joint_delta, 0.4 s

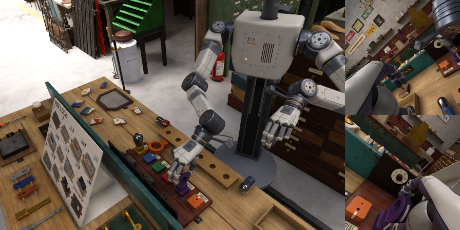R joints 62 1 -52 54 -4 -70 64, 792 -68 92, 33 -10 -94, 88 -32 35, 51, tips 15 14 124, 24 81 125, 6 81 125, -10 42 57, -22 42 51. L joints 48 49 -46 123 22 -66 47, 597 170 194, 50 -5 -87, -84 22 -50, 45, tips 15 -17 124, 24 -77 126, 7 -77 125, -10 -40 66, -22 -39 59. Torso joints 705. Base. Camera 1260 206 794, -67 -42 -61, -49 87 -6

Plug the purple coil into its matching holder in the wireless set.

R502495478458514523516485t504544485i498474495m499476494r500501500l500500500 L499500500500499501501500t500500500i500500500m500500500r500500500l500500500 B500500500
